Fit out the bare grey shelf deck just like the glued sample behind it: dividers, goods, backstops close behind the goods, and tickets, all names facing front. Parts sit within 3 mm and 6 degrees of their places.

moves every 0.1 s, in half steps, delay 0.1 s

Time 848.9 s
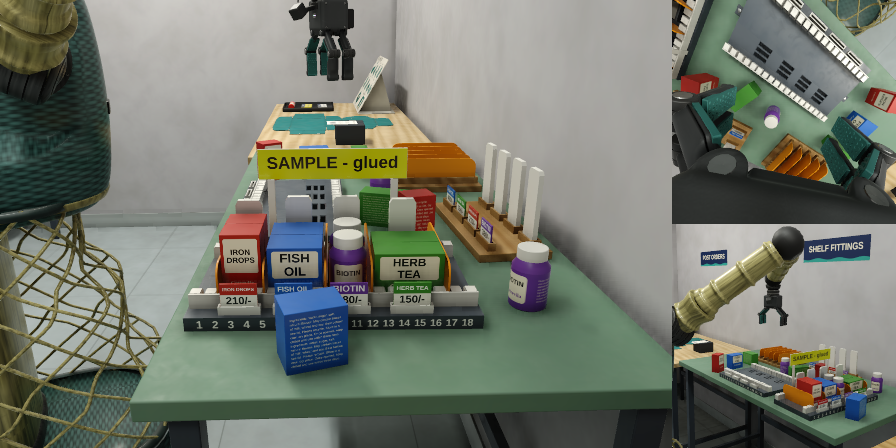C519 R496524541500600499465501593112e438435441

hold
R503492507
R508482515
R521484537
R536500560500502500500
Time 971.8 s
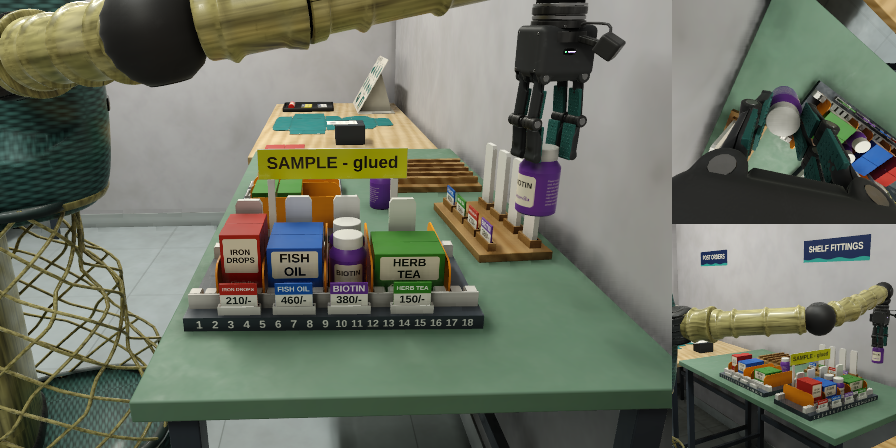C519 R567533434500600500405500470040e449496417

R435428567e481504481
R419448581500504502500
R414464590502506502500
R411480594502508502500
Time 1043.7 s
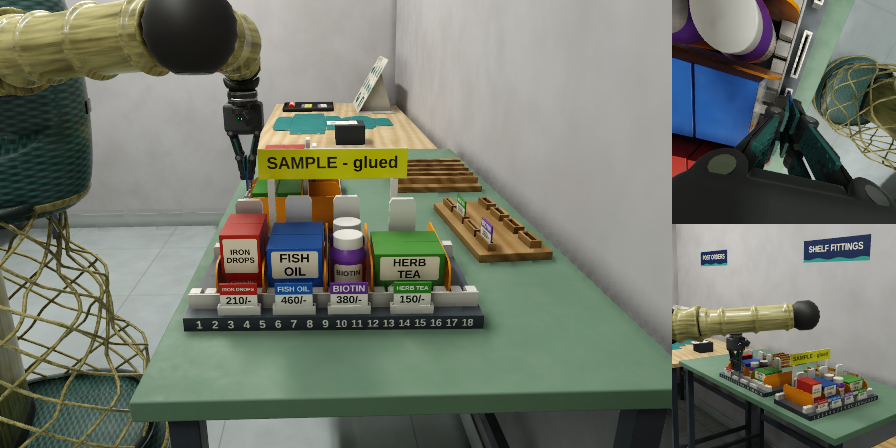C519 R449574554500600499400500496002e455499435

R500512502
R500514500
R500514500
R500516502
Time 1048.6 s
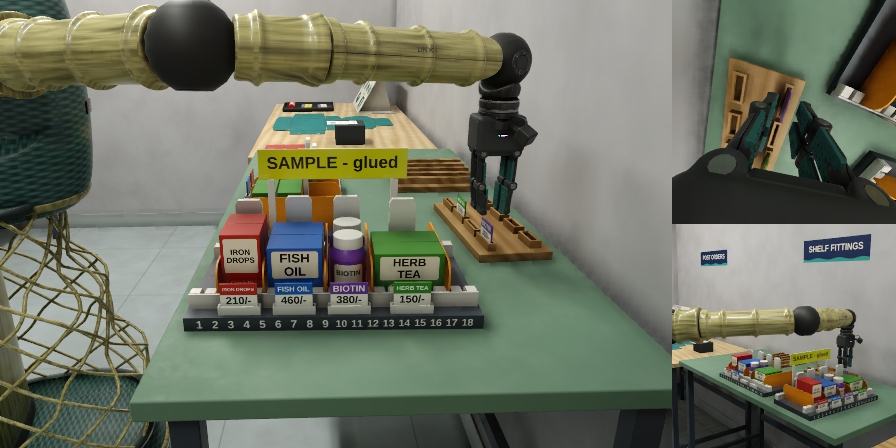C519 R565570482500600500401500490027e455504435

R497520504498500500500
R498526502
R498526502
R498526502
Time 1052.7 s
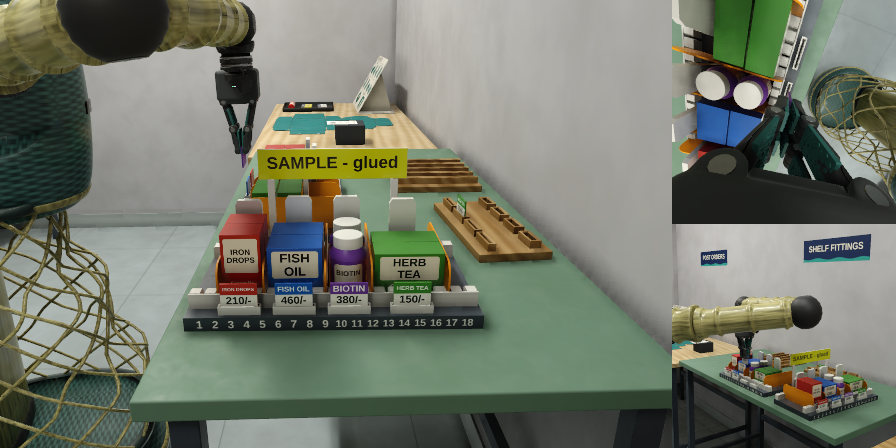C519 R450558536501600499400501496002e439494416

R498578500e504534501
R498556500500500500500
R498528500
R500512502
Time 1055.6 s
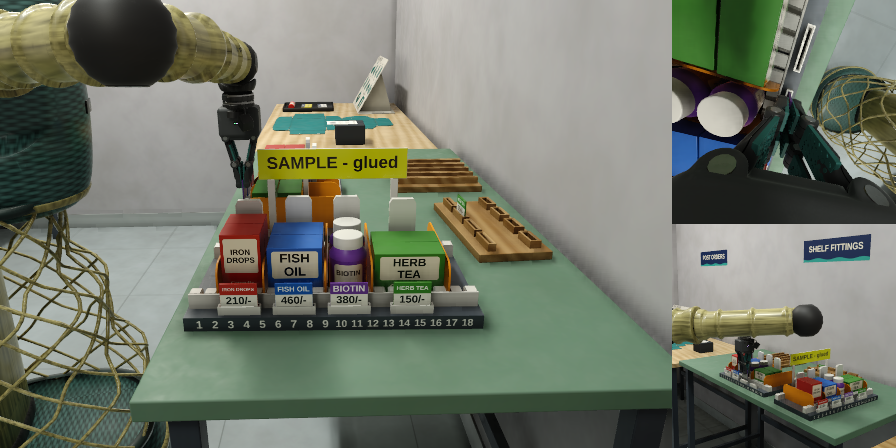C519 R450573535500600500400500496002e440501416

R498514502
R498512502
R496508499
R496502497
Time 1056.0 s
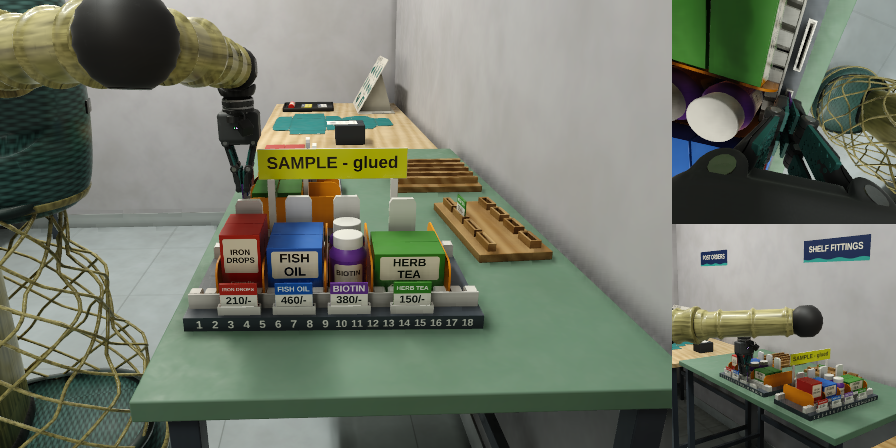C519 R450576535500600500400500496002e441501417

R498500502
R499500506
R503502507
R506500503
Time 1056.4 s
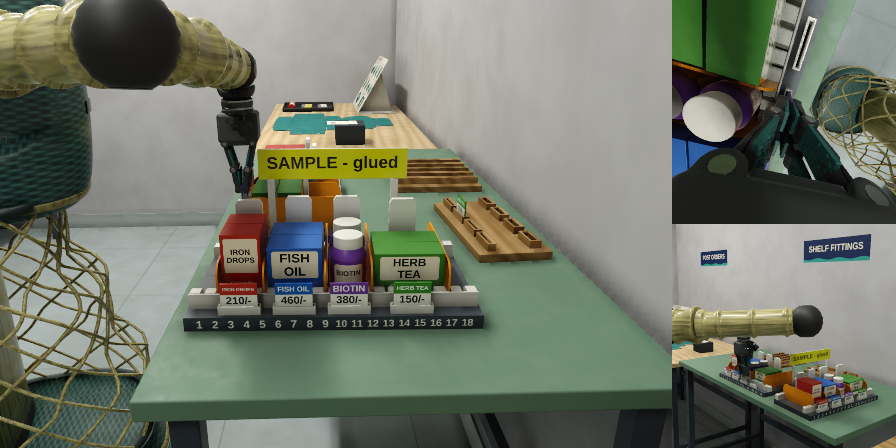C519 R450576536500600500400500496002e441501417

R505500497
R501500492
R497500495
R494502499
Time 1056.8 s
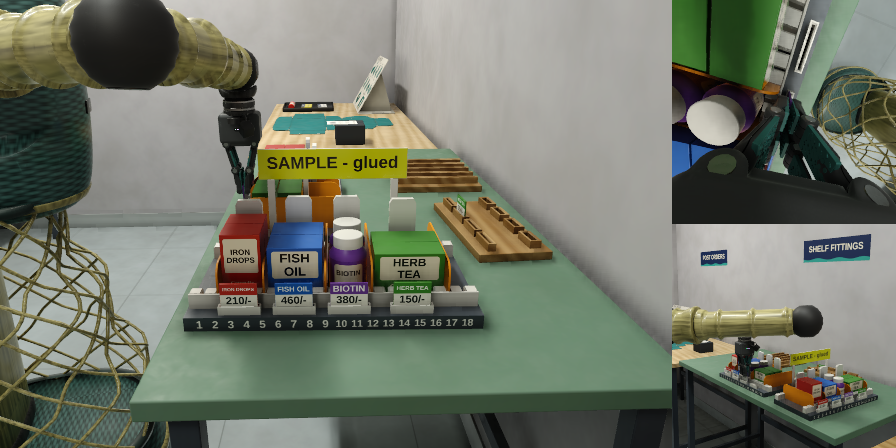C519 R450576535500600500400500496002e441501416

R495502503
R499504504
R501506504
R502510502
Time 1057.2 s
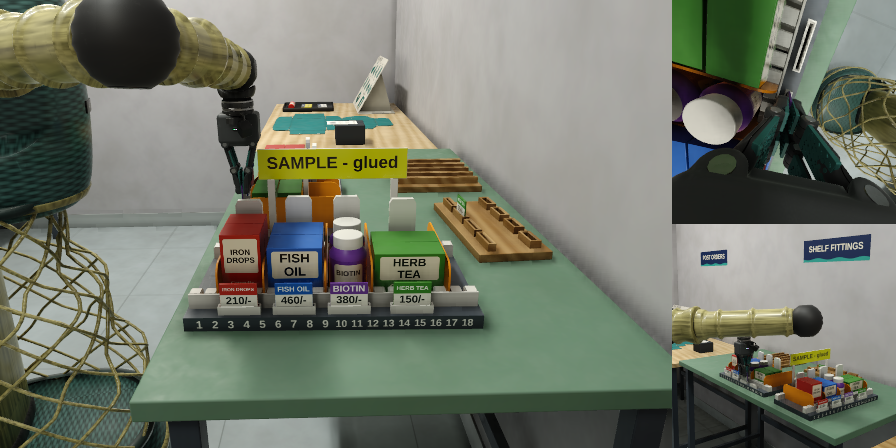C519 R450576535500600499400500497002e441501417

R502516502502498500500e499514496
R500522502e498518498
R500522500
hold
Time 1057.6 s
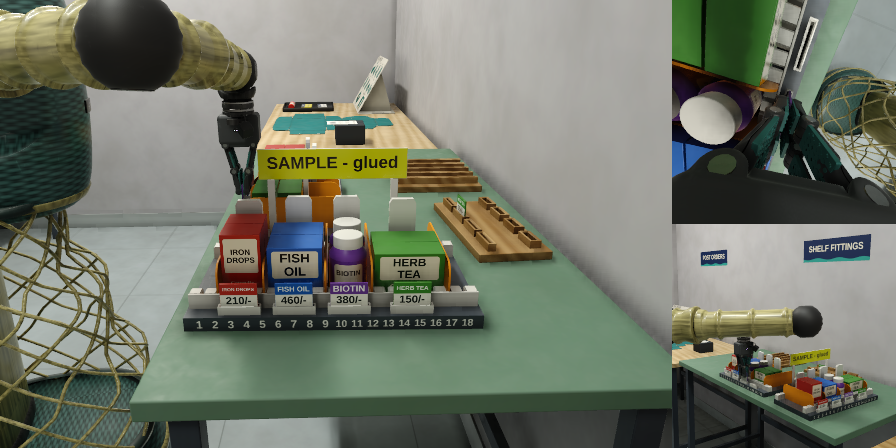C519 R450577536501600498400500496003e442502418

hold
R500516498
R502512498
R502502498
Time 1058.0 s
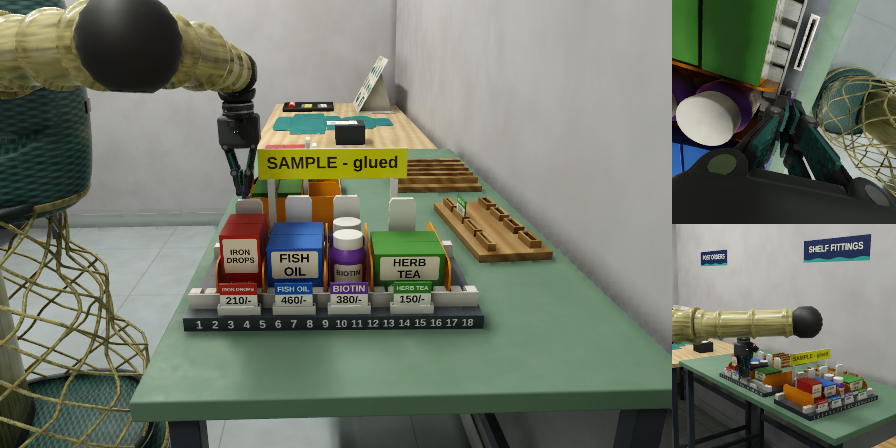C519 R450578536500600499400500496002e442503417

R501490496
R501478496
R500472500
R500482502
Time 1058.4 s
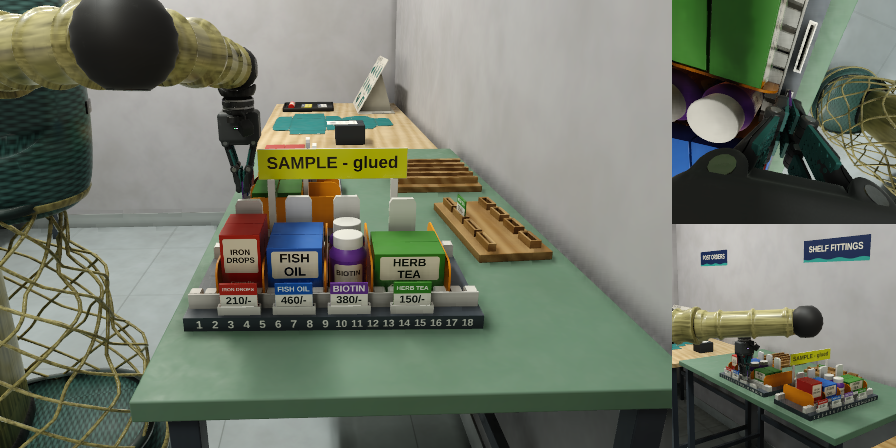C519 R450575535500600500400500496002e441502416

R500494502
hold
hold
R499502504
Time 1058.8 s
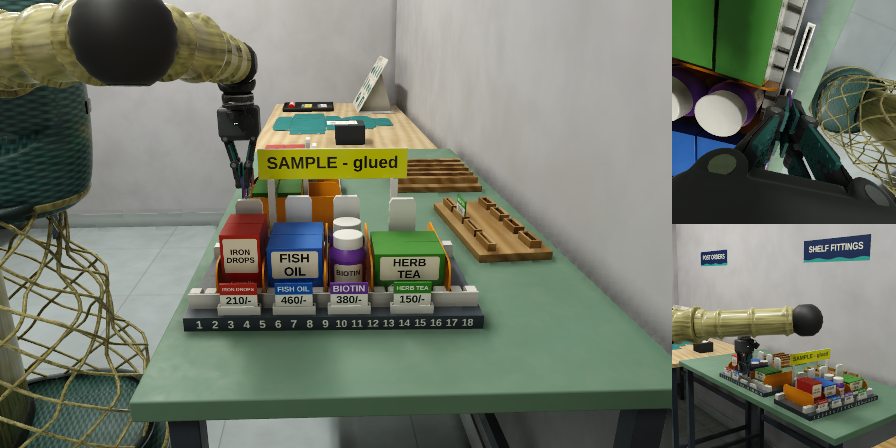C519 R450573535500600500400500496002e441500416

R499506508500502500500
R499510506
R500510502
R496508497
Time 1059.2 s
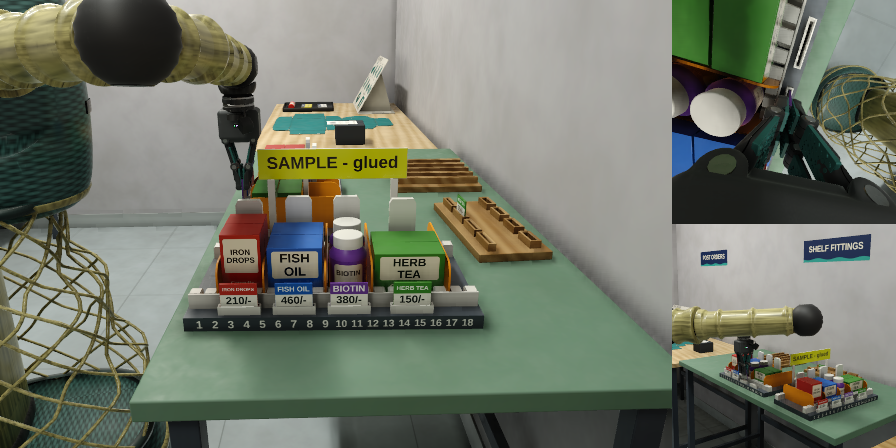C519 R450575536500600500400500497002e441501417

hold
R496500501
R499500508
R503500508
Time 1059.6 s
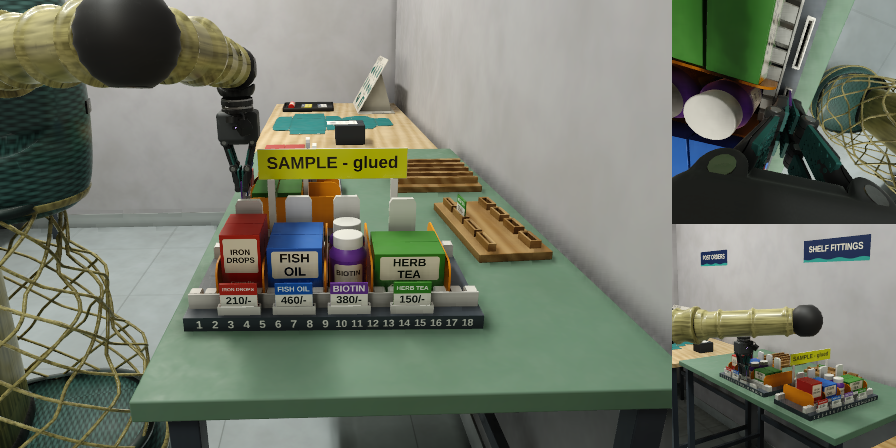C519 R449576536500600500400500497002e441501417

R506500503
R505500495e495508493
R501502492
R497502495
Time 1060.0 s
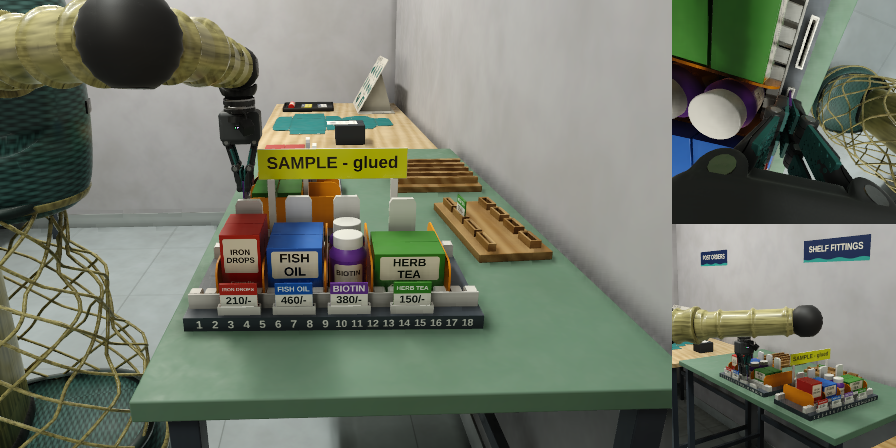C519 R450576536500600500400500497002e442501417

R494500501
R495500503
R499502504
R502506502
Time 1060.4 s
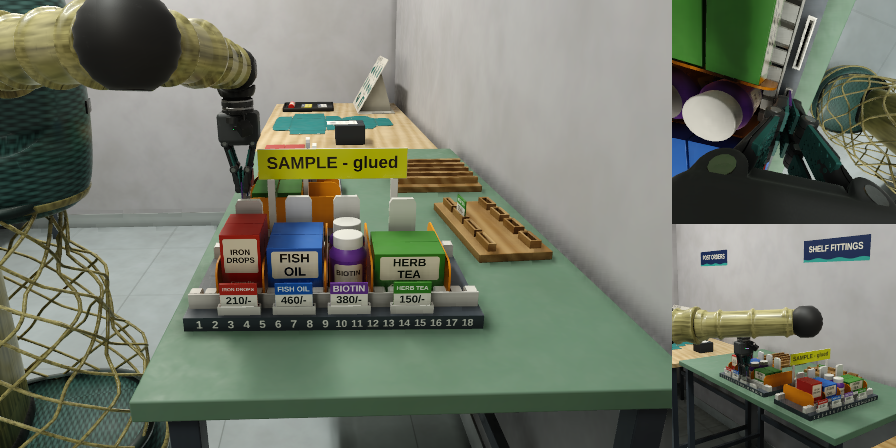C519 R449576536500600500400500497002e441502417

R502508502
R500510502
R500512500
R500510500
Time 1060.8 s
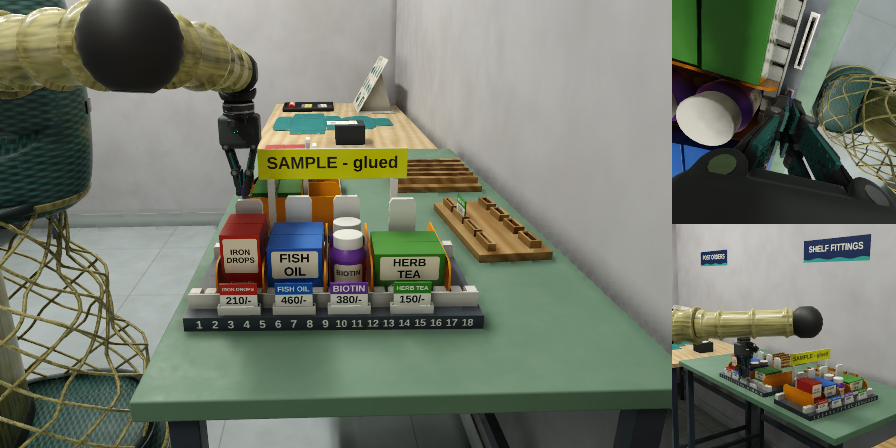C519 R450578536500600499400500497002e442502418

hold
hold
R500504500
R500502500502500500510
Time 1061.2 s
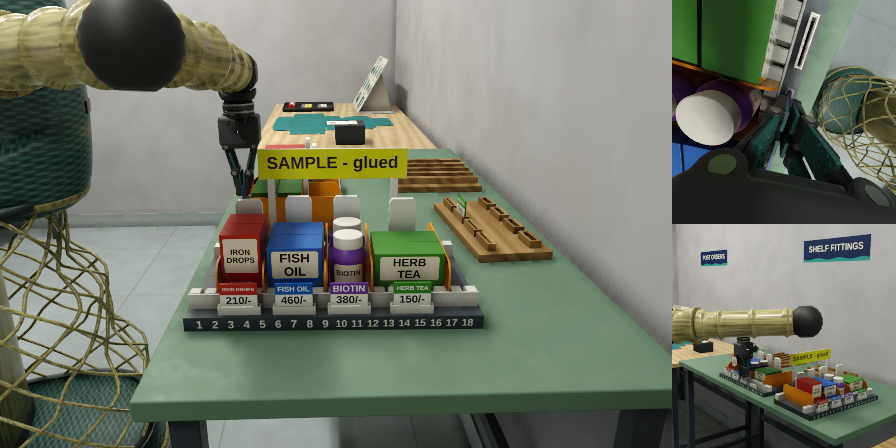C519 R450578536500600499400500496002e442502418

R500500500502500500507
hold
hold
hold
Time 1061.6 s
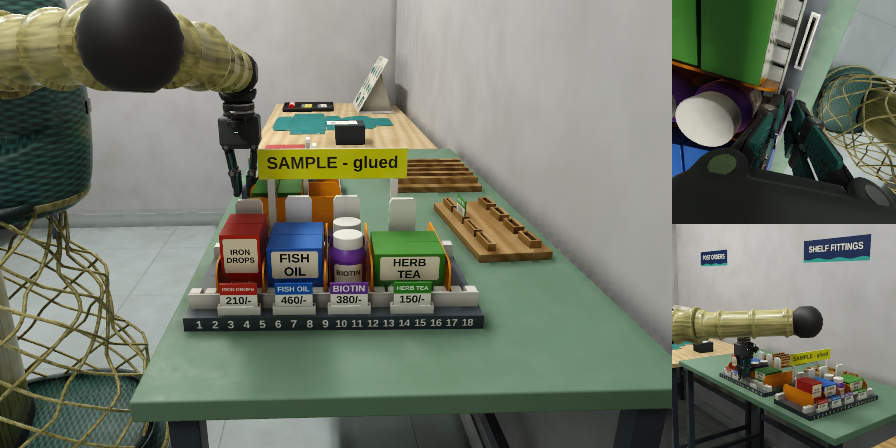C519 R450578536500600500400500497013e442502418

R500500502
hold
hold
R498480502
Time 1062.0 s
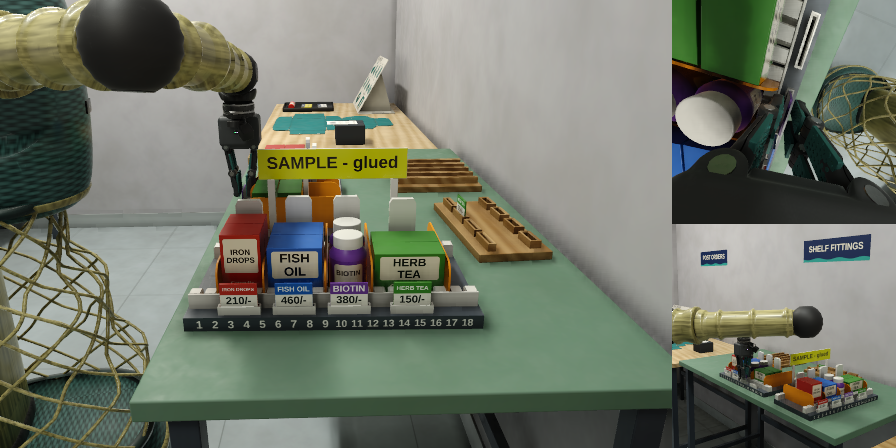C519 R450578536500600500400500496013e442502418

R500456500e495486495
R506430499e492476497
R518416499e492470497
R545420495e492468497
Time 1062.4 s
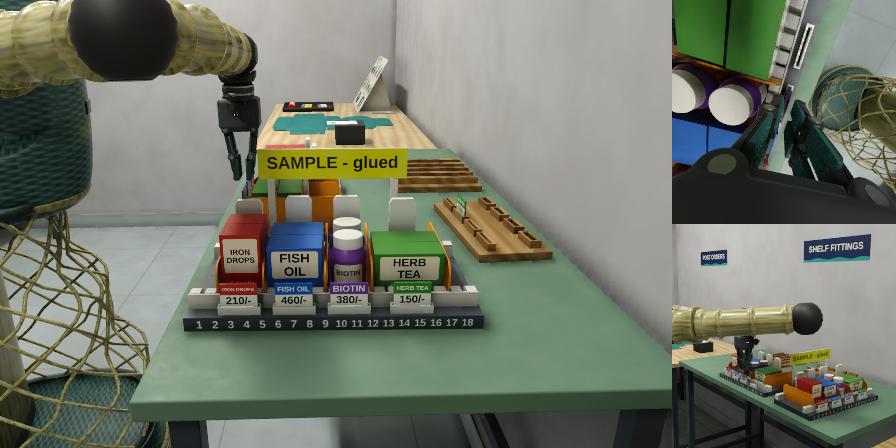C519 R451567536500600500400500496013e441499417

R574430489e494474499
R599448484500498502500e500488502
R614464482500496500503e505494507
R620478483e510496512
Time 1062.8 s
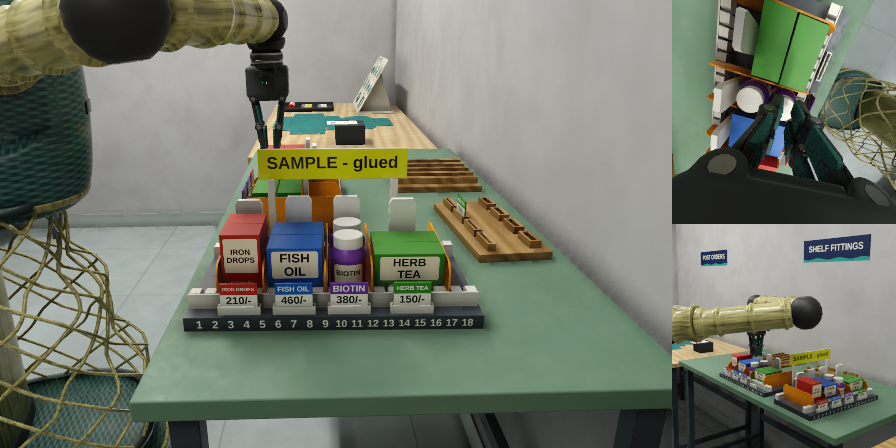C519 R468553533499600500400499495013e440494416

R622486482500498500507e514496516
R622494482e519496523
R622498482498498498504e523502526
R622502482e526504530
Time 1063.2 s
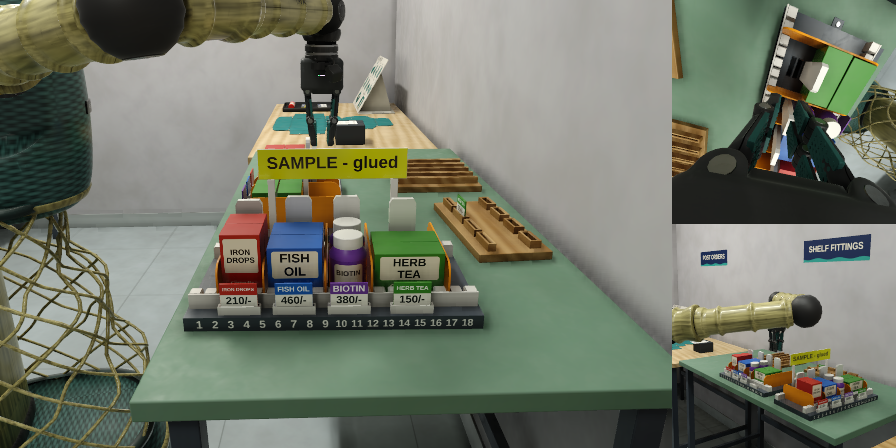C519 R495550529499600500400499494023e443493420

R622504482498498498503e527500534
R626506482500498498500e530500541
R624510482501496496500e532504543
R622514482e535510548
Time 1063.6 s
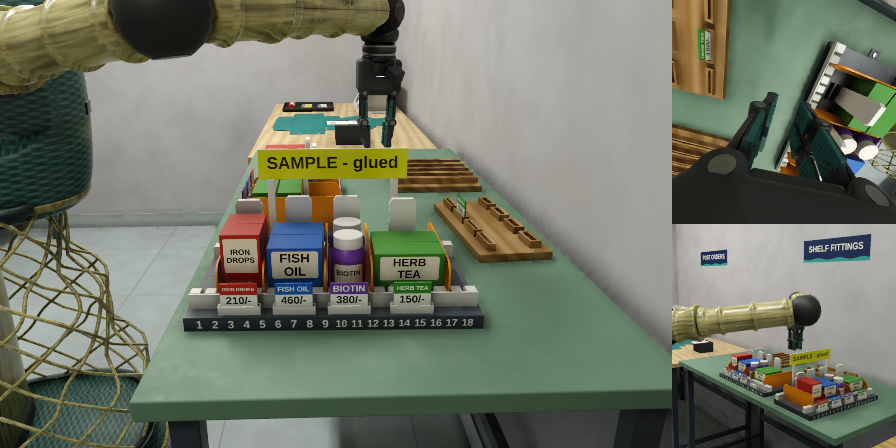C519 R525551524499600500400499492027e451494430

R622518482498498498500e537510554
R620528481498498498500e538512560
R613540484e537520562
R593554485
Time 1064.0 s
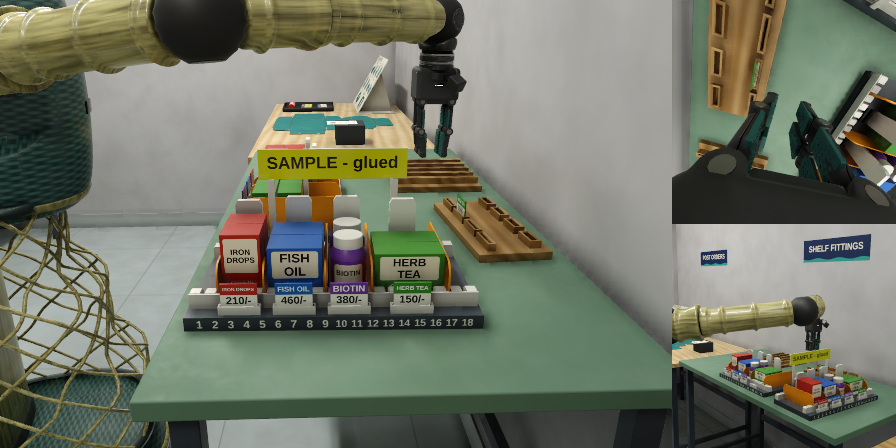C519 R548555520498600500401498490027e457496439

R568564490
R537562495
R514550500
R502532500
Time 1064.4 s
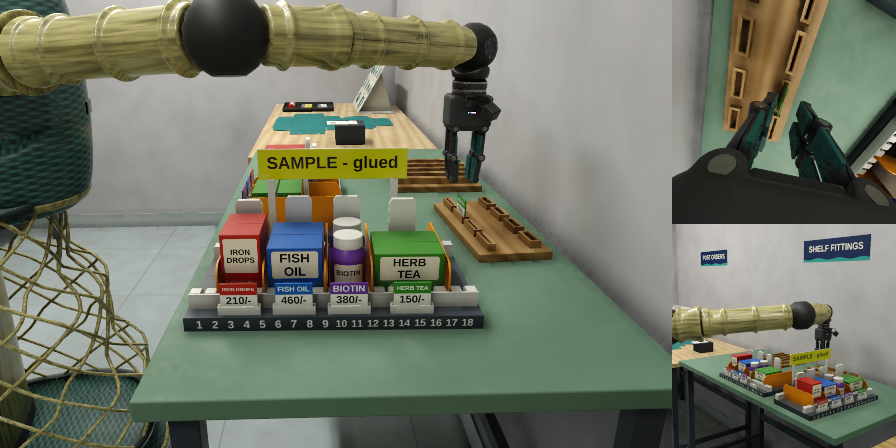C519 R561567518499600500401499490027e463501449

hold
hold
R500500502
hold
hold
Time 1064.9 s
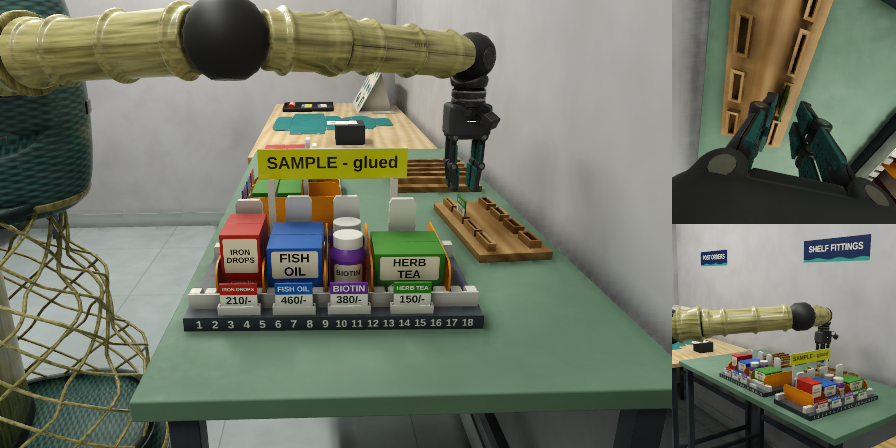C519 R561570518500600500400500490027e463502450

hold
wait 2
R500516500500498500500e498512498
R500534498e502522500
R500544498e504522503
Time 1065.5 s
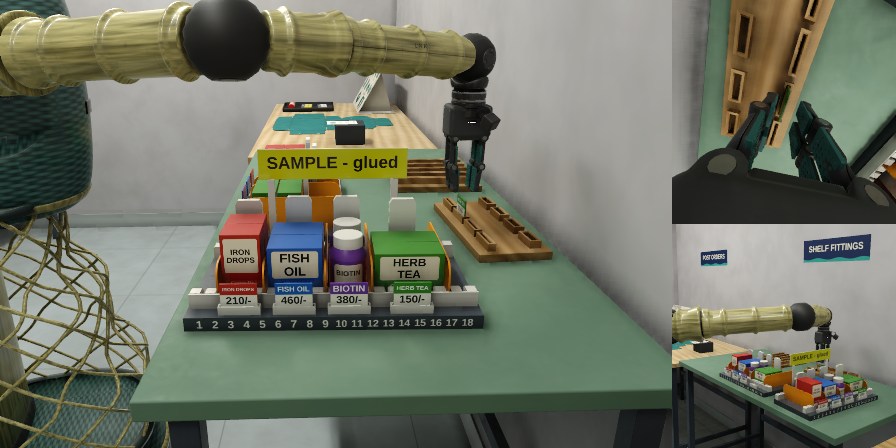C519 R561571518500600500401500489027e463503450

R500540500e502514502
R498526502e500510500
Re498508498
R500498500
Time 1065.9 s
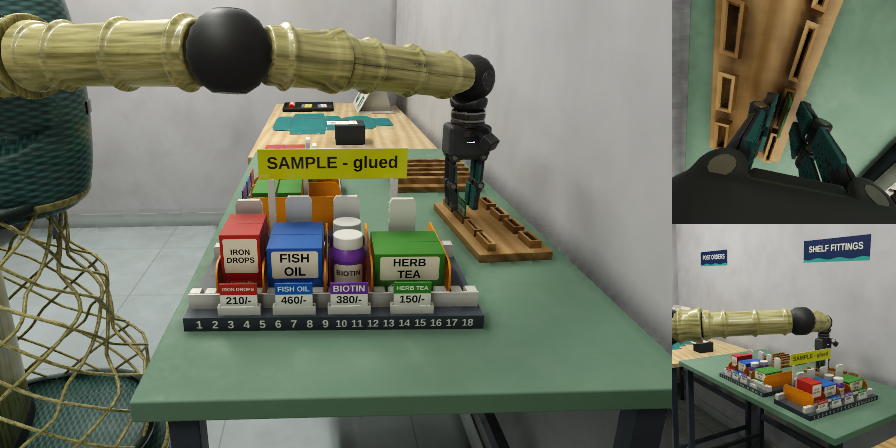C519 R561580518500600500401500489027e463507450

hold
hold
R498500502498500500473
hold
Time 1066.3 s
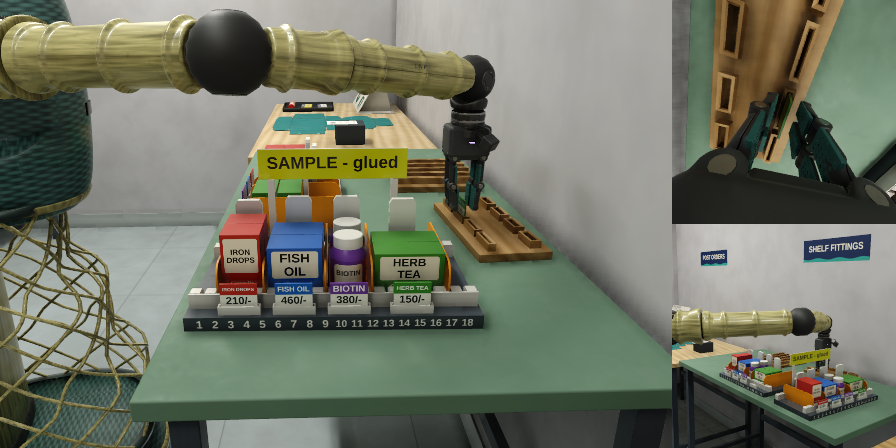C519 R561580518500600500401500489027e463507450

R500498502
hold
hold
hold
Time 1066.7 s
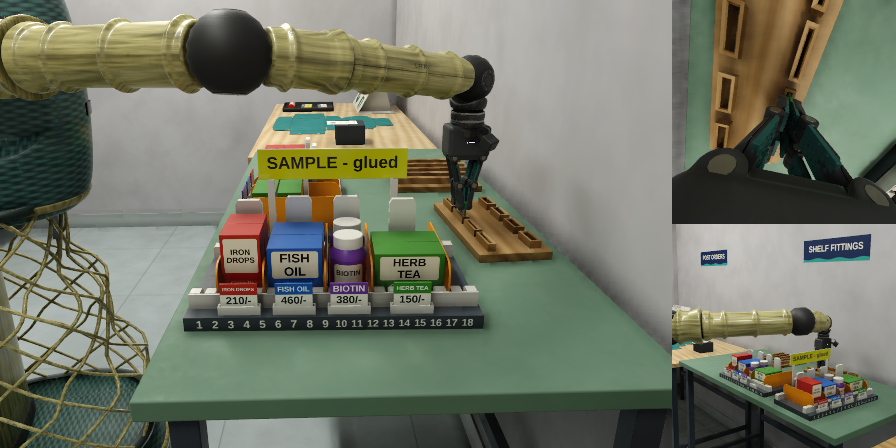C519 R561580518500600499401500489002e463507450

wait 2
R498478500
R498454500
R492426501e495474491
R481410503
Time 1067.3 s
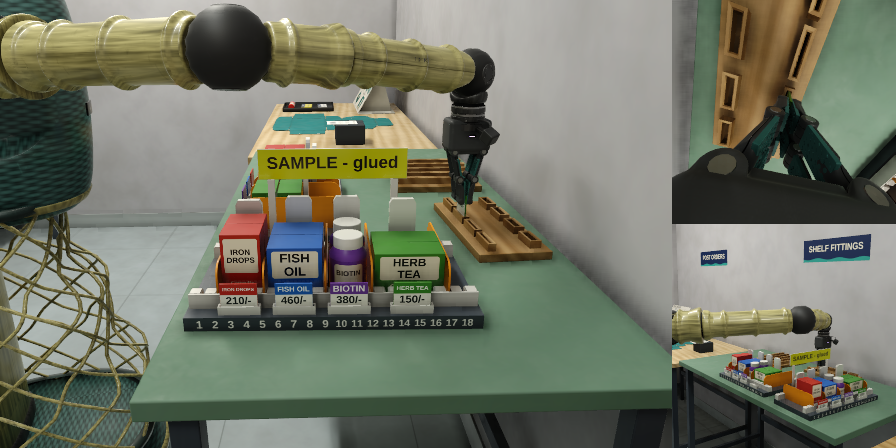C519 R561576518500600499401500489002e463504450

R453410501
R425420499
R402434496500502500500e460476431
R385450495e453488424
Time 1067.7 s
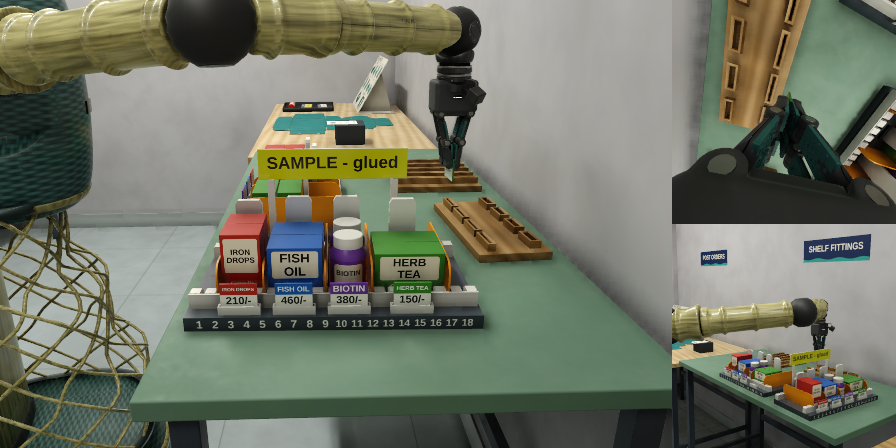C519 R552557518501600499401501489002e458496442

R377464496501502504500e452492428
R375472496501504504500e453494434
R373478497e451496436
R371484497e450498440
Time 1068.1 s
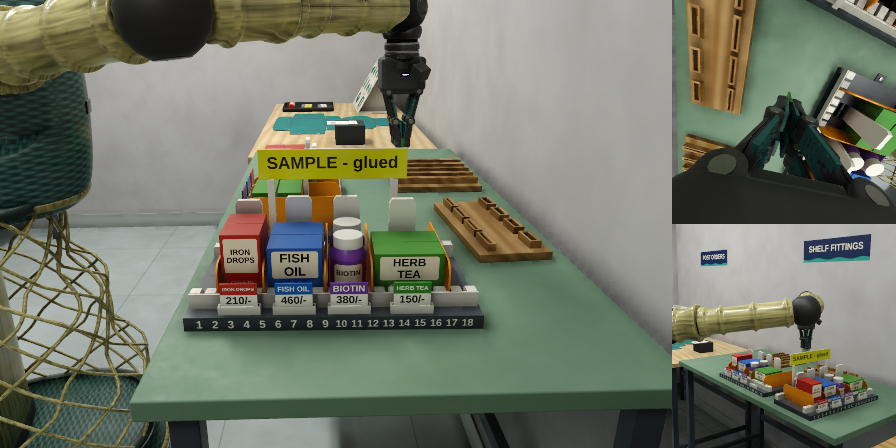C519 R523548517501600499400501492002e445493422

R373488497499502504500e452500444
R371490497e453502449
R371492497500502502500e453506451
R371496497500504502500e454506455
